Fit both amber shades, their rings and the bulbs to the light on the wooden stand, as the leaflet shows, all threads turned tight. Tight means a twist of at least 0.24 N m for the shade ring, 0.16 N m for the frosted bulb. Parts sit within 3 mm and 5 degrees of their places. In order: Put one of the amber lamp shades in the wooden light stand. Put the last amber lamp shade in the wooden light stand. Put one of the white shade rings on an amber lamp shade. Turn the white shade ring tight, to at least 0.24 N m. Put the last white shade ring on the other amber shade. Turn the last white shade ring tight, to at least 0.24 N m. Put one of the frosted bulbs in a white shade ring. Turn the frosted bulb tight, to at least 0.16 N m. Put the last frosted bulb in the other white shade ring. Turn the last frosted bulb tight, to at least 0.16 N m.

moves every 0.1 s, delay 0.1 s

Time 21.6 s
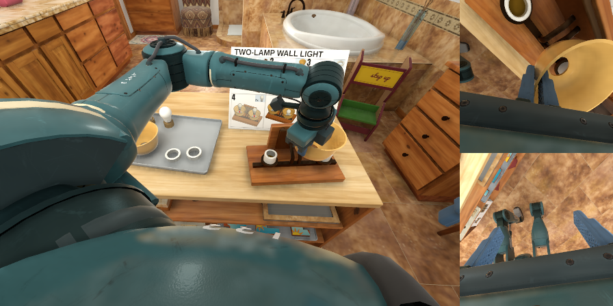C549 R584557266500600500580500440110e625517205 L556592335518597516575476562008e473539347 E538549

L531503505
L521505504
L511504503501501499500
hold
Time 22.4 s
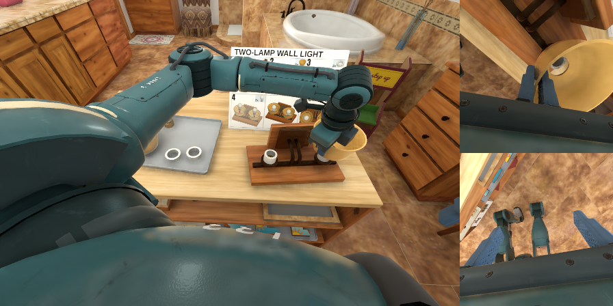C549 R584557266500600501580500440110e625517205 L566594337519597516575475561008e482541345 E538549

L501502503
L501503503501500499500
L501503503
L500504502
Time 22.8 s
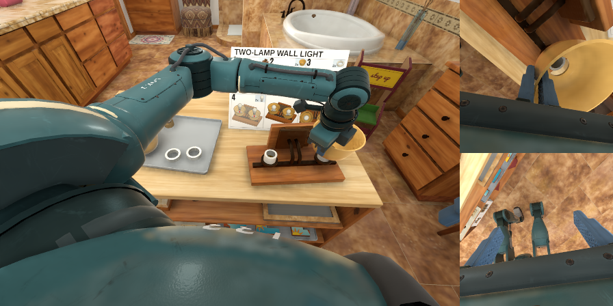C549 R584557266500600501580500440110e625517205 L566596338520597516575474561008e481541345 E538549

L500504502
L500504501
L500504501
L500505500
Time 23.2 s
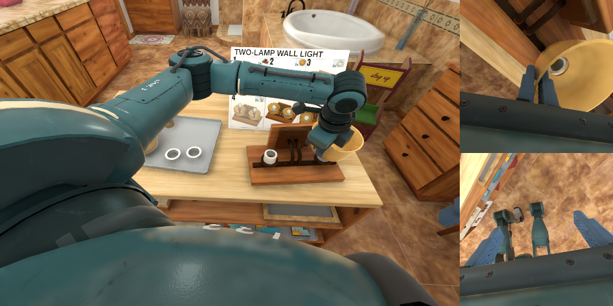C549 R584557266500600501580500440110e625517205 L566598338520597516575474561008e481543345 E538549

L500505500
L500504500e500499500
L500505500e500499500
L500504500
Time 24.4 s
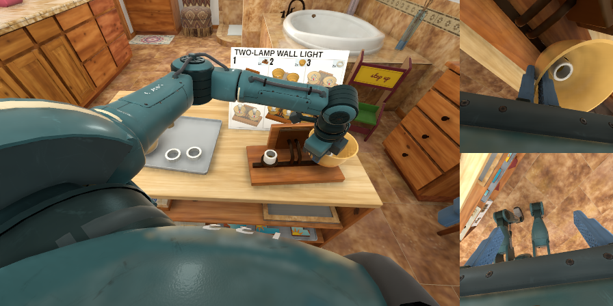C549 R584557266500600501580500440110e625517205 L566605338520597516575474561008e481545344 E538549

L500505500
hold
L500499500
hold
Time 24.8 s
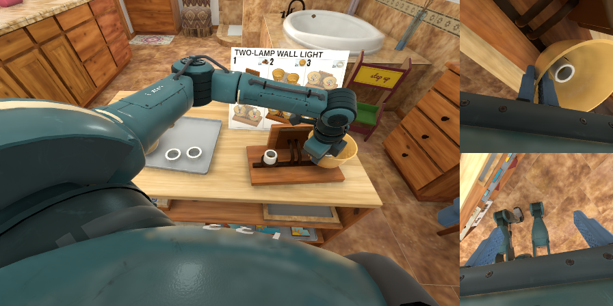C549 R584557266500600501580500440110e625517205 L566606338520597517575474561008e481546344 E538549

hold
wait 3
L500500500500500500518
hold
hold
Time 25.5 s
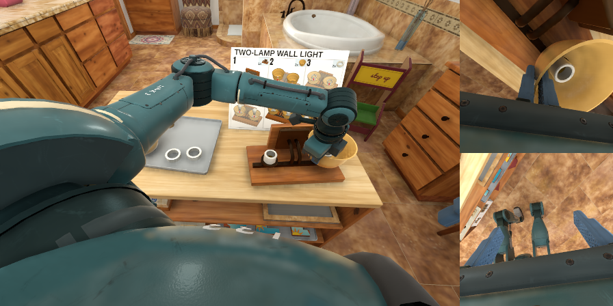C549 R584557266500600501580500440110e625517205 L566606338520597516575474561013e482546344 E538549

hold
hold
hold
L499496500
L497486498
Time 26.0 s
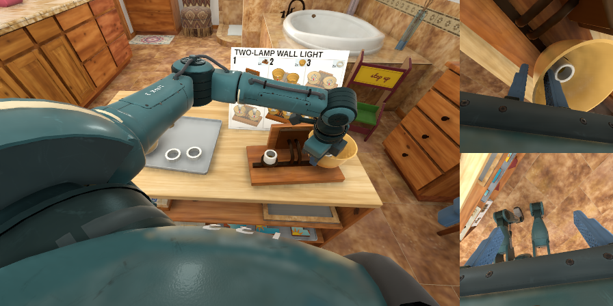C549 R584557266500600501580500440110e625517205 L566606338520597516575474561026e481546344 E538549

L492476496
L484470496500499500500
L474471498500497500500
L465478499500496500500
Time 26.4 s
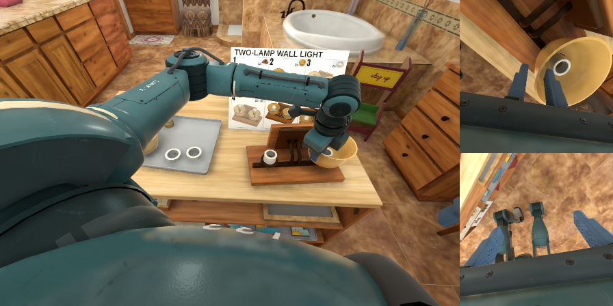C549 R584557266500600501580500440110e625517205 L561595337520597517575474561026e476541347 E538549

L455486502500494500500e460491507
L446494505500492501500e452495505
L440501507500490501503e444497502
L436506508500489500500
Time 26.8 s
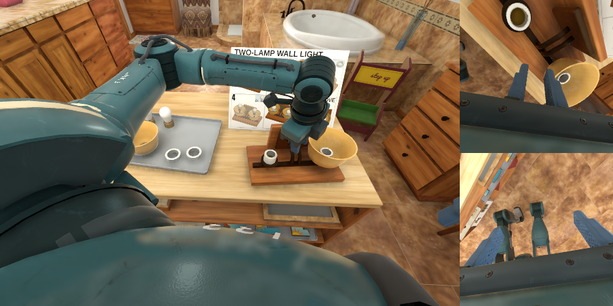C549 R584557266500600501580500440110e625517205 L542590338518597519568474568026e456539349 E538549

L436509508499489500500
L436509508499489501500
L436509509499488501500
L435510509500487501500
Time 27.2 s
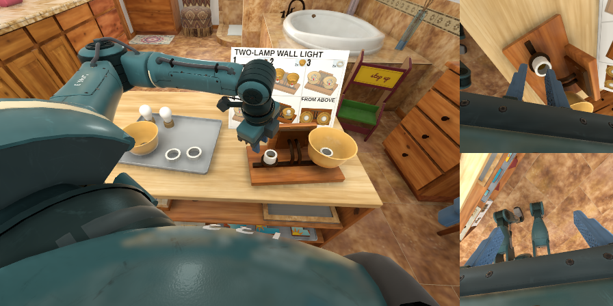C549 R584557266500600501580500440110e625517205 L515593341515597521557474578029e430539343 E538549

L435510509500487501503
L436509508500488501500
L437508508499488500500
L436508508499488500500
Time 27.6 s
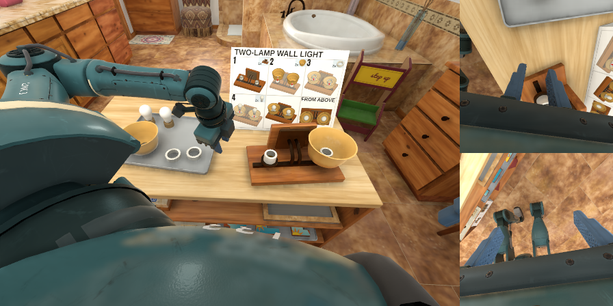C549 R584557266500600501580500440110e625517205 L489597345511597523542474587032e405536327 E538549

L436509508500488501500
L436509508500488501500e462486446
L437509508500488500500e470487446
L437508508500488500500e476490447
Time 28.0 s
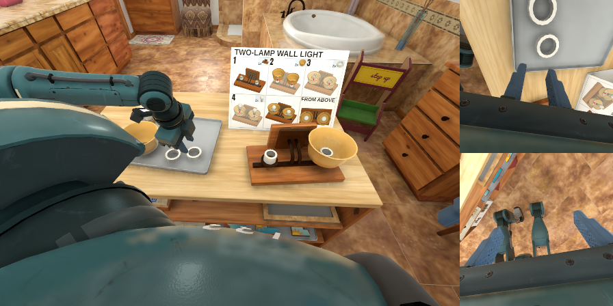C549 R584557266500600501580500440110e625517205 L458601349506597525524475594032e388530304 E538549

L437508508500489500500
L438508508499490500500
L443507507499492500500
L451507506500493501500
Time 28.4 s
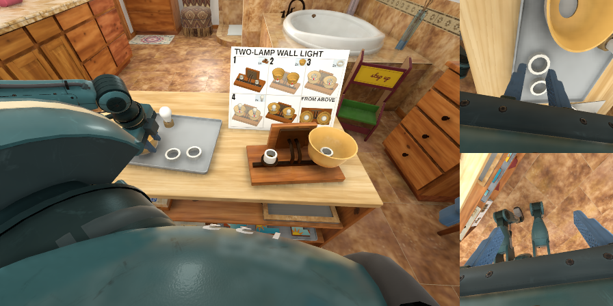C549 R584556266500600501580500440110e625517205 L436603352503597525511475596032e383525286 E538549

L460506505500495501500e497498482
L470504504500497500500
L480502503500498500500
L490501501
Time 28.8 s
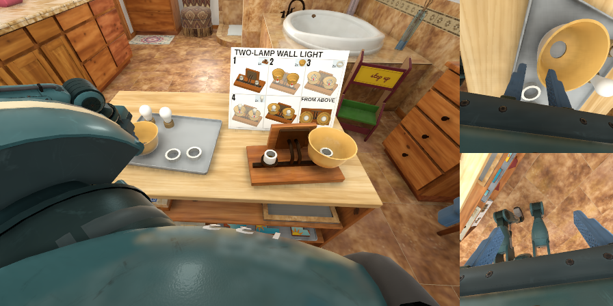C549 R584557266500600501580500440110e625517205 L420606353502597525505475597032e382525280 E538549

hold
L500500500
hold
L500501500
L500503501
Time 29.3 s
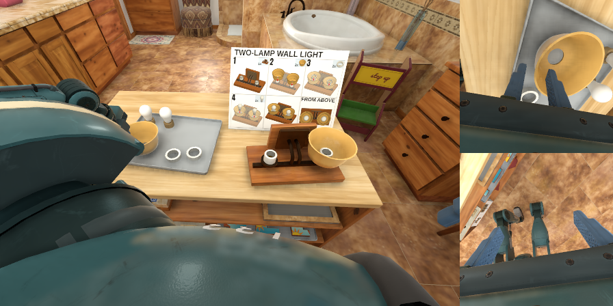C549 R584557266500600501580500440110e625517205 L419606354501597525505475597032e382525280 E538549

L500505502
L500505502
L500505502
L500505502
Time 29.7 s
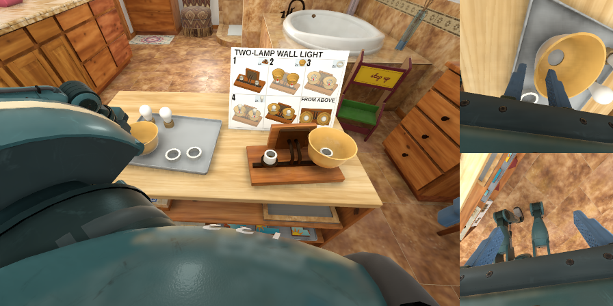C549 R584557266500600501580500440110e625517205 L419608354501597525505475597032e382525282 E538549

L500506501
L500506501
L500505502
L500505502
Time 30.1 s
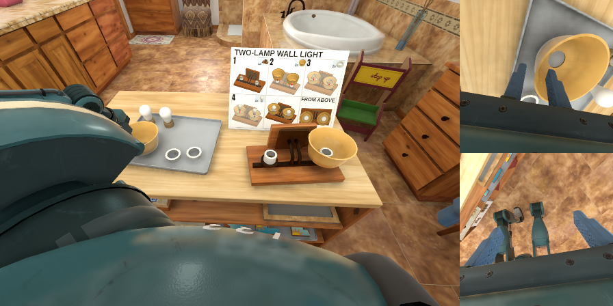C549 R584557266500600501580500440110e625517205 L419610355501597525505475597032e382525283 E538549

L500505501
L500506501
L500505502
L500505502
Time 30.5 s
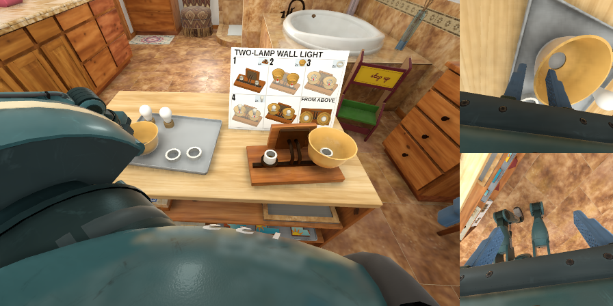C549 R584557266500600501580500440110e625517205 L419612355501597525505475597032e383526285 E538549

L500505501
L500506501
L500506502
L500505502
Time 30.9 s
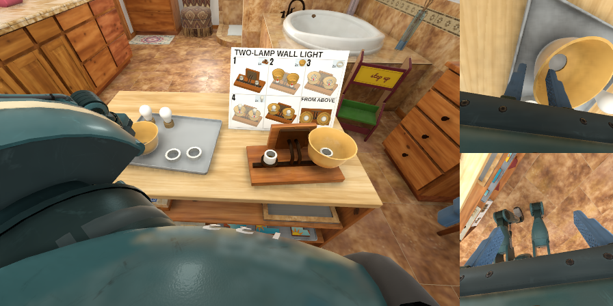C549 R584557266500600501580500440110e625517205 L419615356501597525505475597032e383526286 E538549

L500505501
L500505501
L500506502
L500506502
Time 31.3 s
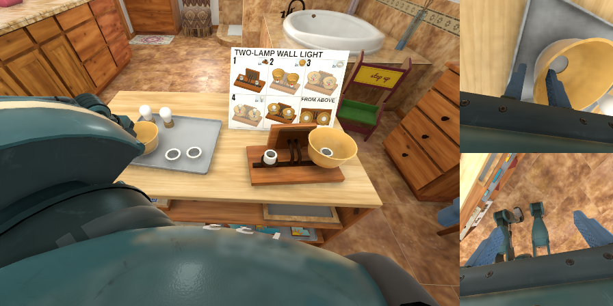C549 R584557266500600501580500440110e625517205 L419617357501597525505475597032e383527288 E538549

L500504501
L500502500
hold
hold
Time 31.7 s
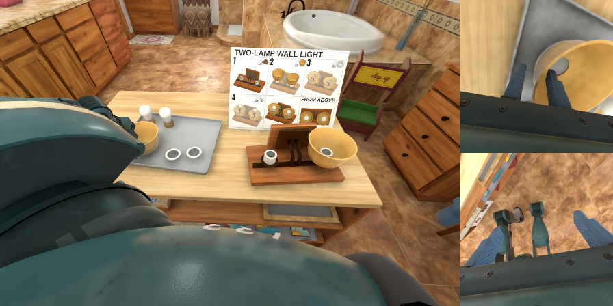C549 R584557266500600501580500440110e625517205 L419618357501597525505475597032e383527289 E538549

L500500500501500500468
hold
hold
hold
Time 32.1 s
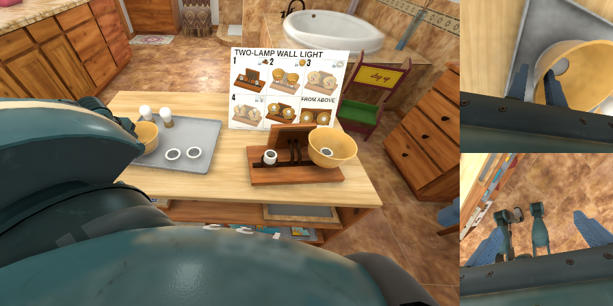C549 R584557266500600501580500440110e625517205 L419618357501597526505474597012e383527288 E538549

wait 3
L500500500
hold
hold
L503491499500501500500e499502495
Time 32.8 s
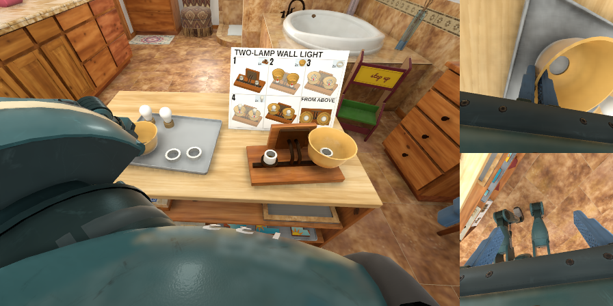C549 R584557266500600501580500440110e625517205 L419618357501597525505474597007e383527288 E538549

L508481499500503500500
L521474498501507499500
L533474495501511500500
L544478493500515500500
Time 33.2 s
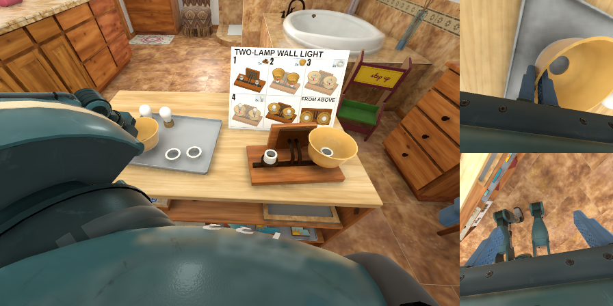C549 R584557266500600501580500440110e625517205 L425611356503597525511475596007e383526287 E538549

L550482492500517500500
L551486491501518500500e505508520
L550488492501518500500
L548489493501519499500
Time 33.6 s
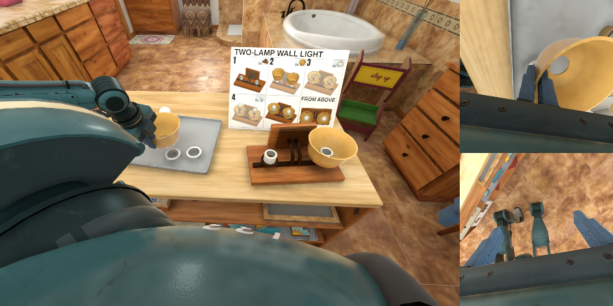C549 R584556266500600500580500440110e625516205 L447603352509597523538475589007e385528296 E538549

L547489492500519499500
L546489491500519500500
L546489492501518500500
L545490492501518499500
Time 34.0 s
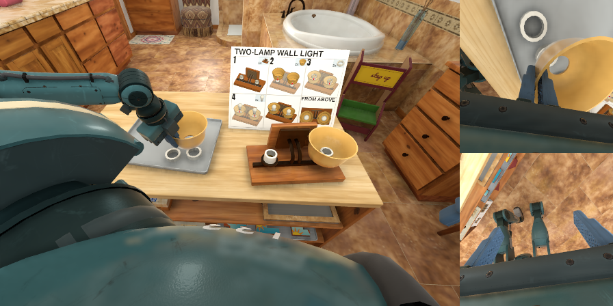C549 R584556266500600501580500440110e625516205 L464599349514597520558475578007e391531309 E538549

L545490492501519499500
L546489492501519500500
L547489492501519500500
L548489492500518499500e533505537
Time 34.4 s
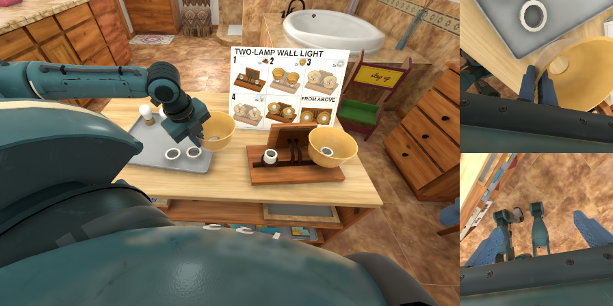C549 R584556266500600501580500440110e625516205 L483595346519597516577475559007e401535323 E538549

L550489491500518499500
L551490491501518499500
L549493491501517499500
L544495493500514499500
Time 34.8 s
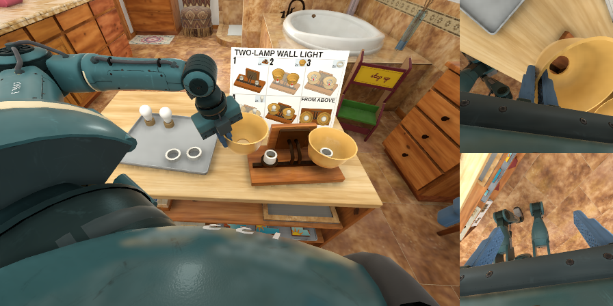C549 R584557266500600500580500440110e625517205 L504592342523597510589475537007e419537337 E538549

L536499493500510499500
L524506496500506499500
L513510498501503499500
L505508499
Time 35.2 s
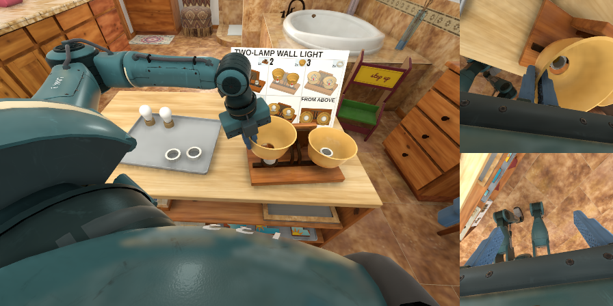C549 R584557266500600500580500440110e625517205 L518594340524597507593475525007e429540343 E538549

hold
hold
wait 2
L501500500
L503502501
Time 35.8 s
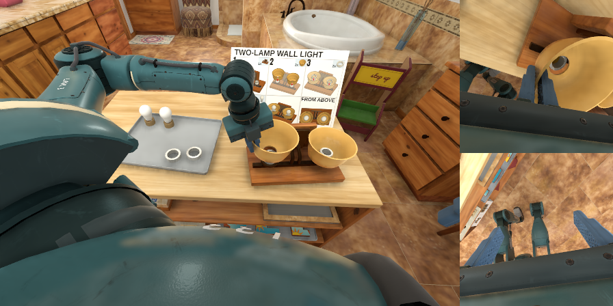C549 R584557266500600501580500440110e625517205 L518595340525597507593474525007e430540343 E538549

L504503501
L504504501
L502504500
L501504500501500500500
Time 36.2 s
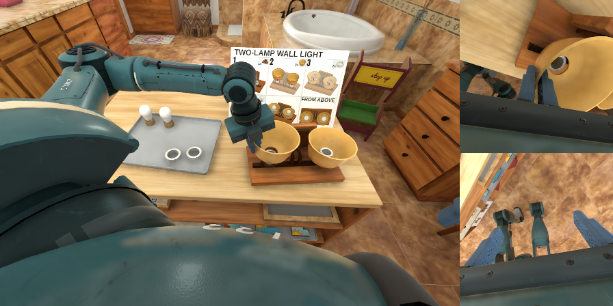C549 R584557266500600501580500440110e625517205 L520597340525597507593474525007e431541343 E538549

L500504500
L500505500
L500505500
L500505500
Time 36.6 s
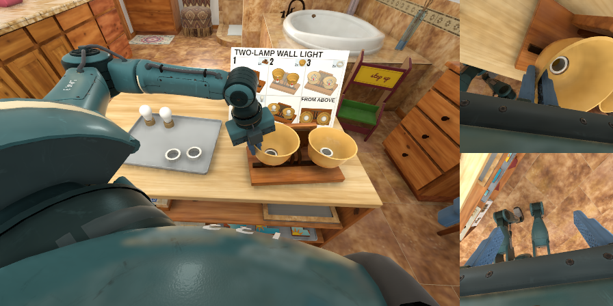C549 R584557266500600501580500440110e625517205 L520599340524597508594475525007e432542343 E538549

L500504500e501498500
L500504500
L501504500
L500505499
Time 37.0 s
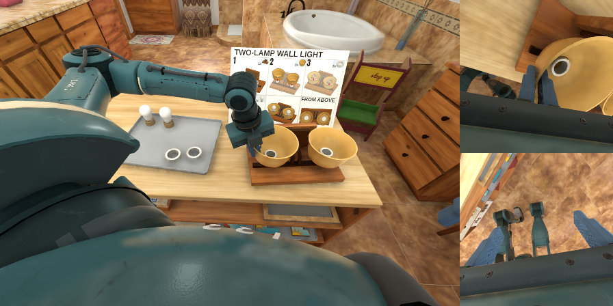C549 R584557266500600501580500440110e625517205 L520601340524597508594475525007e432542344 E538549

L500505499
L500505500
L500505500
L500504500
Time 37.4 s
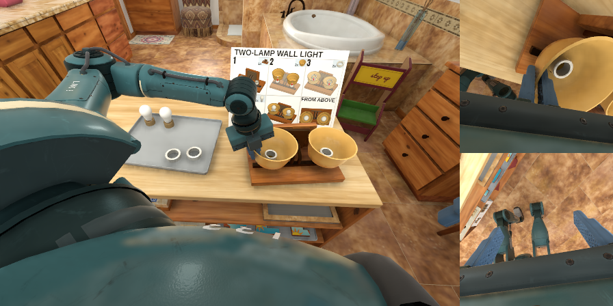C549 R584557266500600501580500440110e625517205 L520604340524597508594475525007e432543344 E538549

L500504500
L500504500
hold
L500499500
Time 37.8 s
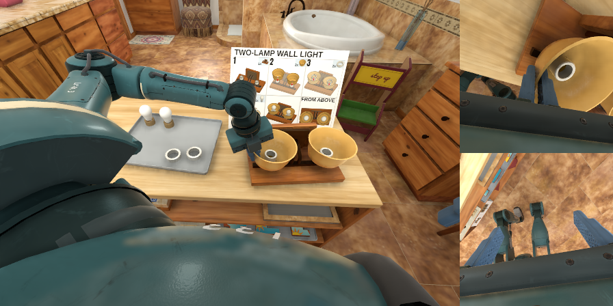C549 R584557266500600501580500440110e625517205 L520605340525597508593474525007e432543343 E538549

hold
hold
hold
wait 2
L500500500500500500519
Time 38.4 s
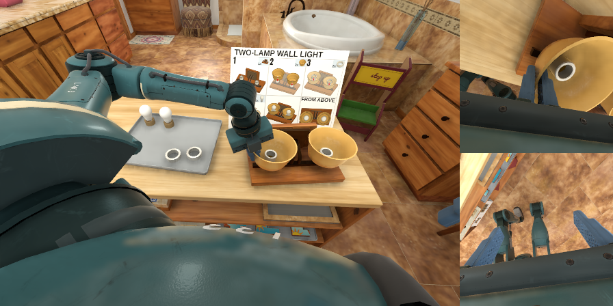C549 R584557266500600501580500440110e625517205 L520605340524597508594475525007e432543343 E538549

hold
hold
hold
hold
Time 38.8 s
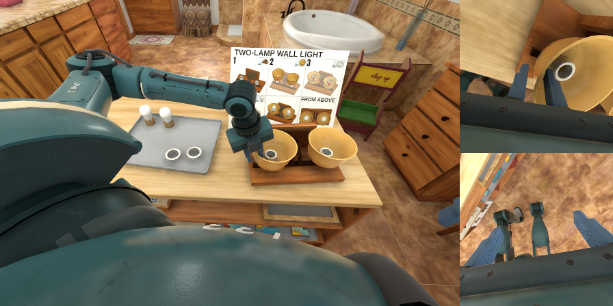C549 R584557266500600501580500440110e625517205 L520605340524597508594475525026e432543344 E538549

L498492499
L494482499
L489475500
L482475501500499501509
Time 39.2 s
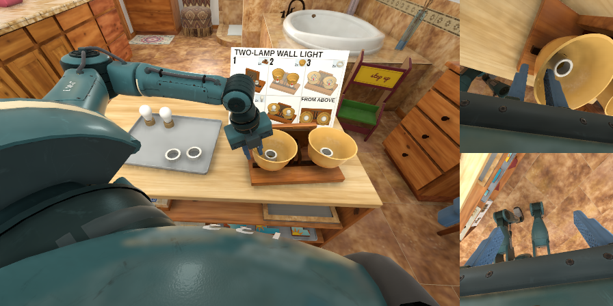C549 R584557266500600501580500440110e625517205 L517598340524597508593475525027e429541343 E538549

L473481504499496502500
L463489508498493503513
L454502511498489504500
L448512514498486505511
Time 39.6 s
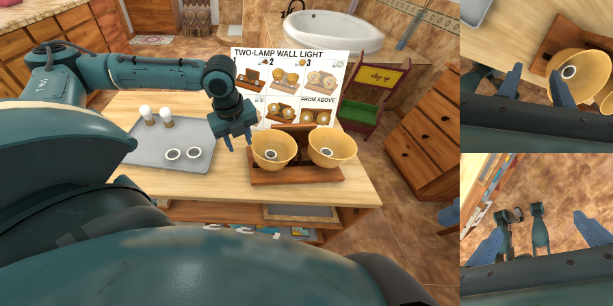C549 R584557266500600501580500440110e625517205 L500595344519598508591479537049e417538336 E538549

L446520516497484506500
L445524517496483507511
L445526516495482507500
L445526516495482506500
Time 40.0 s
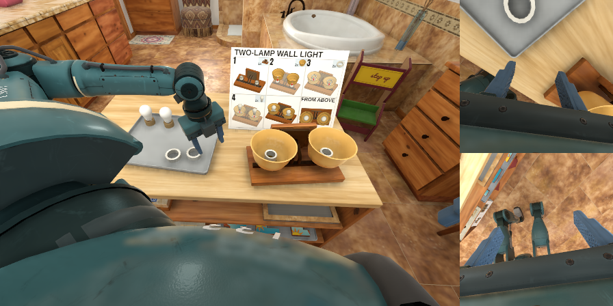C549 R584557266500600501580500440110e625517205 L480603350509599506582489556064e404536326 E538549

L447525516496483505500
L449524515496484505500
L455520513496487504500
L462517511497490503500
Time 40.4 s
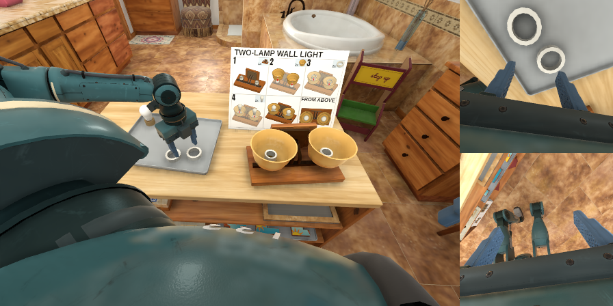C549 R584557266500600501580500440110e625517205 L459613356502600501568498574064e397534318 E538549

L471514509498494502500
L479511507499497501500
L488506504
L495502501500499500500
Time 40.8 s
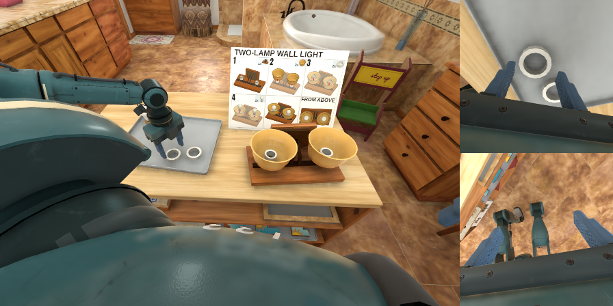C549 R584557266500600501580500440110e625517205 L450618358500600499563501577064e395533316 E538549

hold
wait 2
L501501500
L501503500
L501505499501500500500
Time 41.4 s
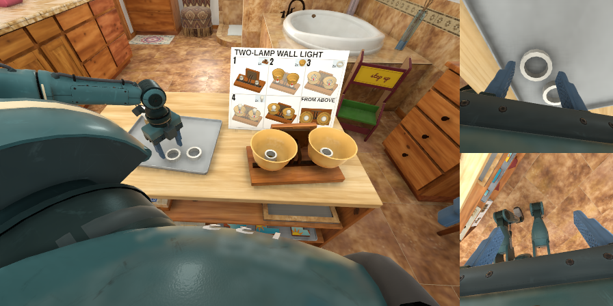C549 R584557266500600501580500440110e625517205 L449618358500600499563501578064e395533316 E538549

L500505499
L500505499
L500505500
L500505500
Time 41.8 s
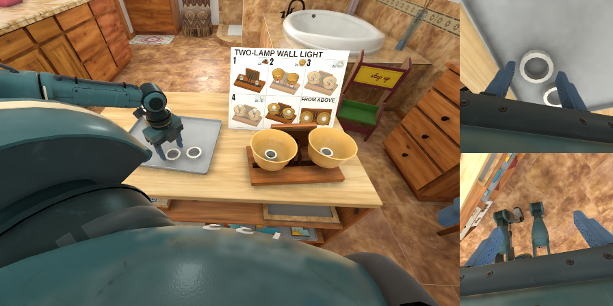C549 R584557266500600501580500440110e625517205 L449620358500600500563500578064e396533316 E538549

L500505500
L500505500
L501505500
L500505500
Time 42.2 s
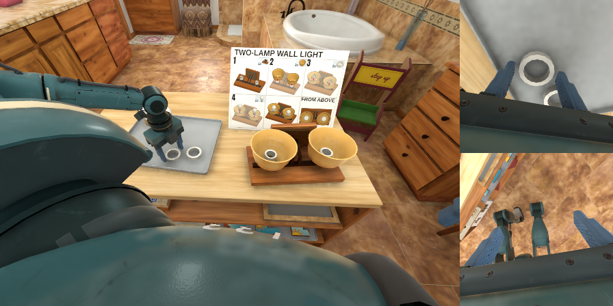C549 R584557266500600501580500440110e625517205 L449622358500600500563500578064e396534317 E538549

L500505500
hold
L500501500
L500500500500501500482
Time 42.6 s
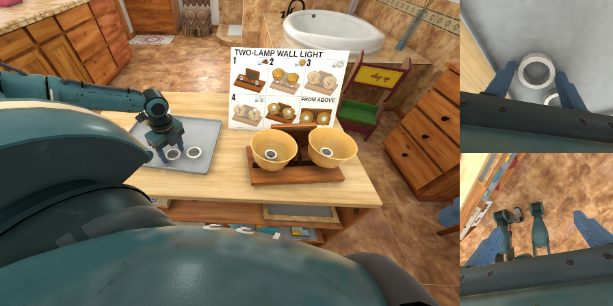C549 R584557266500600501580500440110e625517205 L449624358500600500563500578064e396534318 E538549

hold
hold
hold
hold
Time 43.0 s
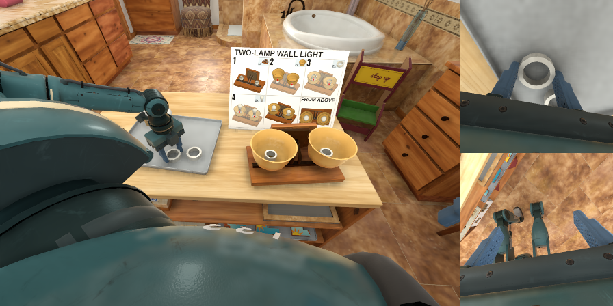C549 R584557266500600501580500440110e625517205 L449624358500600500563500577053e396534318 E538549

hold
L500489500500500500490
L500476500
L500462499500499500500e491497488
L501455499e492498489
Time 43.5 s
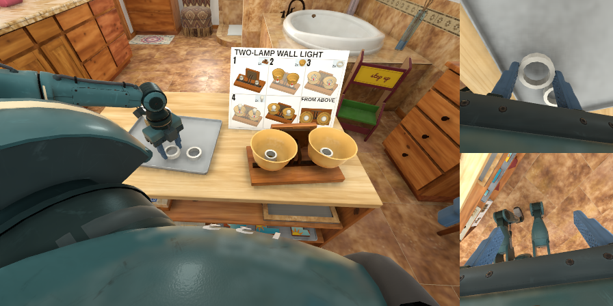C549 R584557266500600501580500440110e625517205 L450615358500600500563500578053e394532315 E538549

L507455499e495500493
L514459499
L524467497500500501500
L533472496
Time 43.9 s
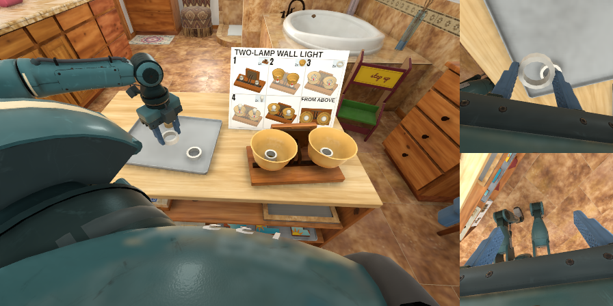C549 R584557266500600500580500440110e625517205 L457596357499600500563500578053e394533314 E538549

L543480496500499500500
L551485496
L558491495
L563493495500499500500
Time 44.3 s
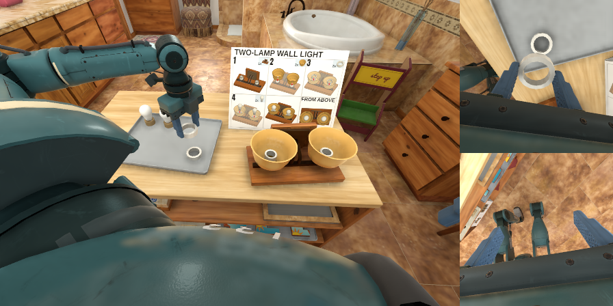C549 R584557266500600501580500440110e625517205 L479591355499600500562500578053e406536328 E538549

L565495495e552505539
L564496495e555501534
L563496494e555501528
L564496494500499499500
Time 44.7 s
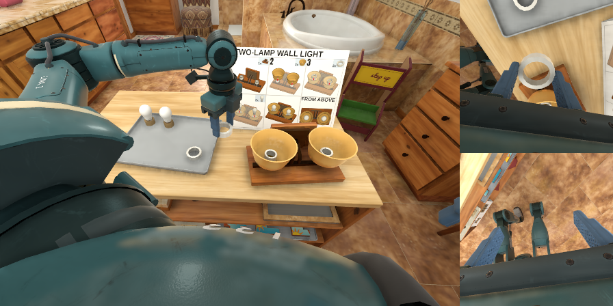C549 R584557266500600501580500440110e625517205 L502589353499600500561500579053e429537343 E538549

L564496494
L565496494
L565495494
L565495495500499499500
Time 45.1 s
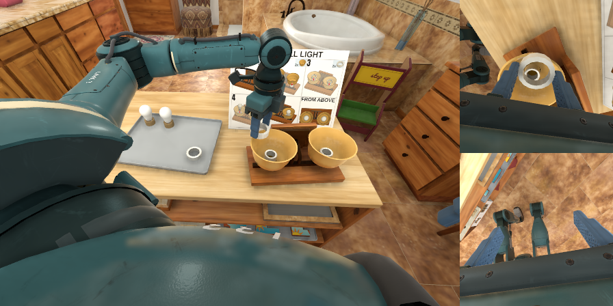C549 R584557266500600500580500440110e625517205 L529588351499600500561501580053e455538349 E538549

L564495495
L564496495e562495491
L563499495501499500500e562494486
L560503495e558495481
